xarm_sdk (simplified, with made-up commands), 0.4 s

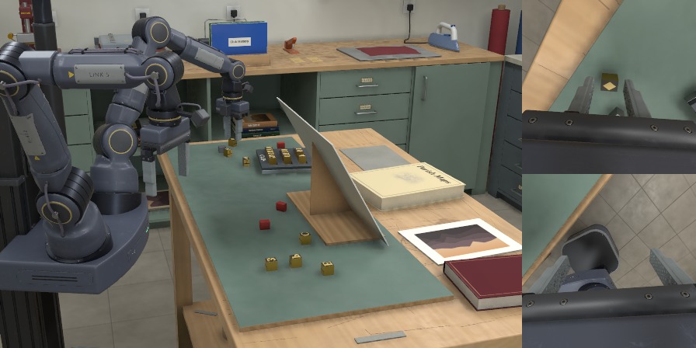R 341 -349 1094, -1 0 -100, -35 -94 0, 110. L 360 538 908, 0 -1 -100, 80 -60 0, 40. Base. Camera 636 -1588 1587, -8 93 -36, 100 9 0
right.set_servo_cartesian([341.0, -349.1, 1093.8, -179.9, 0.4, -20.4])
right.set_gripper_position(850)
left.set_servo_cartesian([359.9, 538.4, 908.2, 179.8, 0.2, 52.8])
left.set_gripper_position(310)
base.move(0.0, 0.0, 0.0)

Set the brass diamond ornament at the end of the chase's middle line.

right.set_servo_cartesian([340.9, -349.1, 1093.8, -179.9, 0.4, -20.4])
left.set_servo_cartesian([359.9, 538.6, 895.3, 179.8, 0.0, 52.8])
base.move(0.0, 0.1, 0.0)
